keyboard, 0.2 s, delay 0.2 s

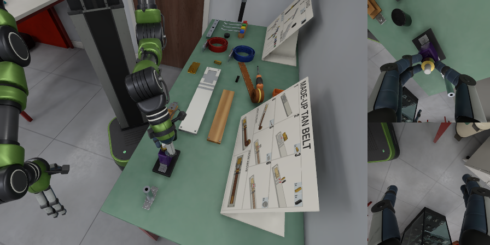R -406 601 199, 0 100 0, 33 0 -94, 126, tips 0 -75 146, 12 74 147, -12 74 147. L -69 538 315, -3 100 4, 56 5 -82, 23, tips 0 20 144, 12 -21 146, -12 -20 146. Base. Camera 1507, -1 79 61, 100 1 0

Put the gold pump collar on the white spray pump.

L> d1 w1 q23 z2
